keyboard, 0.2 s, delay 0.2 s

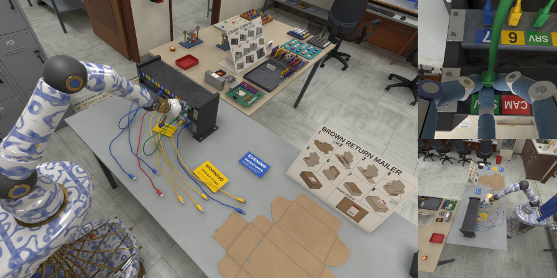R -57 758 796, 49 68 54, -44 -34 83, 6, tips 0 -14 145, 12 8 145, -5 1 146. Base. Camera 944, 6 77 64, 100 -8 0

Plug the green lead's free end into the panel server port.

> d3 w4 x6 index -1 -1 -1 middle -1 0 0
